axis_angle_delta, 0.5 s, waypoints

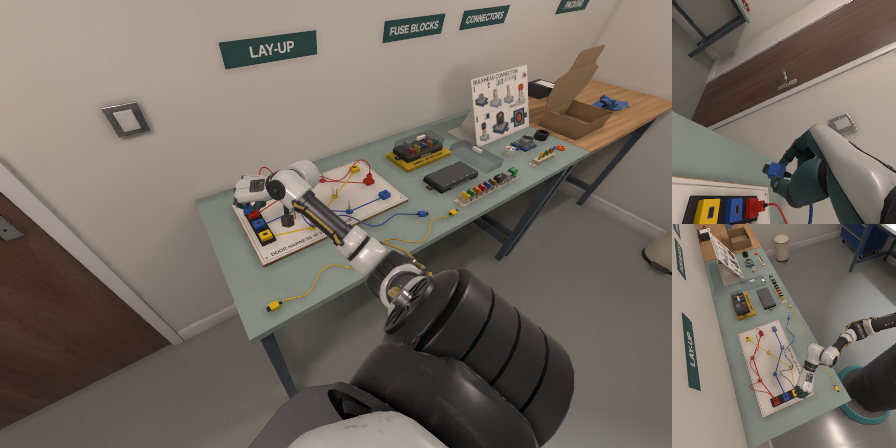R 589 -366 164, 53 -11 -84, 65 69 32, 5, tips 17 33 124, 15 62 125, 7 45 62, -10 43 56, -22 42 51. Base. Head -52 45. Camera 42 -69 680, 43 -55 -72, -79 -62 0

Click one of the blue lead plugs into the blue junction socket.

position: 3.9 -4.2 1.3; rotation: -0.76 -0.32 0.57 29.3; gripper: 0.0; thumb: 0.0 1.3 -0.4; index: 0.2 -1.4 -0.4; middle: 0.0 -0.1 0.1; ring: 0.0 0.0 0.0; little: 0.1 -0.1 0.1
base: 0.0 0.0 0.0
head: 0.2 0.0
